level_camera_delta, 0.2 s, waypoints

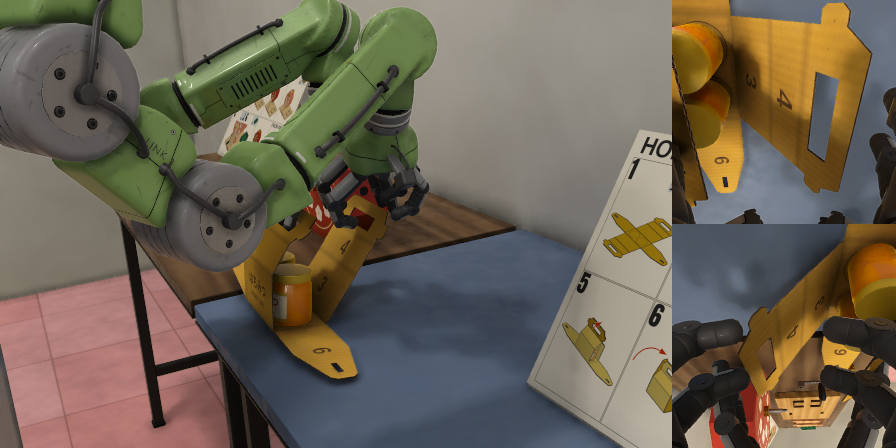R 20 294 984, -16 89 42, -93 0 -36, 47, tips 18 -32 131, 18 31 131, -18 32 131, -18 -32 131. L -17 306 1054, 1 100 0, 93 -1 38, 126, tips 18 75 146, 18 -83 143, -18 -83 143, -18 74 146. Base. Camera 439, -2 29 96, 100 8 0

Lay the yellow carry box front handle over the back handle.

R500500500500500500499t500500500i500501500m500499500r500500500 L499499501500500501500t500500499i500497499m500499500r500500500 B500500500
